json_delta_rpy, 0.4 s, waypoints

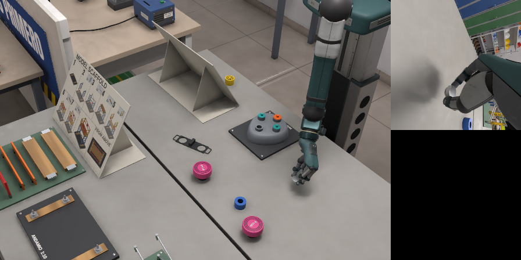R 491 330 53, 44 -15 -88, 35 94 2, 12, tips 15 28 124, 15 65 126, 6 45 63. Base. Camera 1430 1075 1269, -43 -62 -66, -82 57 0

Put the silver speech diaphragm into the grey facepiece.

{"arm": {"position": {"x": -27.2, "y": -139.3, "z": 29.5}, "rotation": {"roll": -0.1, "pitch": 0.7, "yaw": -11.9}, "grip": 0.00, "thumb": {"thumb_x": 1.2, "thumb_y": 9.5, "thumb_z": -2.3}, "index": {"index_x": 1.3, "index_y": -9.5, "index_z": -2.3}, "middle": {"middle_x": 0.0, "middle_y": 0.0, "middle_z": -0.1}}}
